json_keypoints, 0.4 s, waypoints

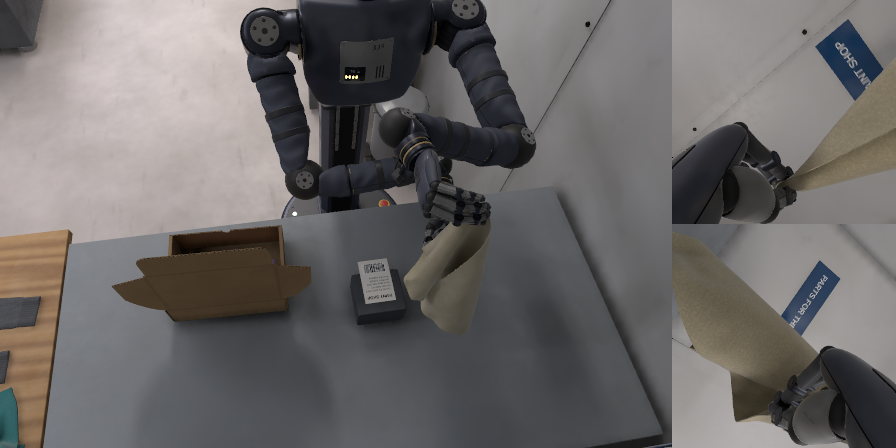R 556 73 270, 70 -72 -1, 72 69 7, 0, tips 14 43 124, 21 48 125, 7 51 128, -13 47 122, -28 49 109. L 626 90 524, 60 80 5, -79 60 -9, 0, tips 13 -41 124, 21 -49 125, 5 -50 125, -12 -47 121, -28 -49 110. Base. Camera 986 -214 1196, -49 9 -87, 14 99 3
{"right": {"points": [472.4, 159.2, 270.5, 548.7, 66.1, 269.1, 563.0, 80.0, 270.5], "thumb": [13.9, 42.5, 124.0], "index": [21.3, 47.9, 124.9], "middle": [7.3, 50.9, 127.7], "ring": [-12.7, 47.0, 121.6], "little": [-27.8, 49.3, 109.4]}, "left": {"points": [553.8, -5.8, 517.8, 617.9, 96.0, 523.4, 633.7, 84.0, 525.1], "thumb": [12.5, -40.6, 124.1], "index": [21.4, -48.6, 125.1], "middle": [5.3, -49.7, 125.2], "ring": [-12.2, -46.8, 121.3], "little": [-27.9, -49.2, 109.5]}, "base": [0.0, 0.0, 0.000]}

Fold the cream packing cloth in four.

{"right": {"points": [452.7, 147.4, 285.7, 540.4, 64.9, 281.3, 552.8, 80.5, 282.7], "thumb": [20.0, 75.2, 106.4], "index": [18.3, 29.0, 115.7], "middle": [4.6, 36.8, 120.1], "ring": [-12.7, 47.7, 121.5], "little": [-27.8, 49.5, 109.4]}, "left": {"points": [551.9, 7.7, 523.2, 621.0, 106.3, 523.6, 636.4, 93.5, 525.2], "thumb": [19.7, -74.5, 106.5], "index": [18.5, -28.4, 115.4], "middle": [4.9, -40.0, 120.4]}, "base": [0.0, 0.0, 0.001]}
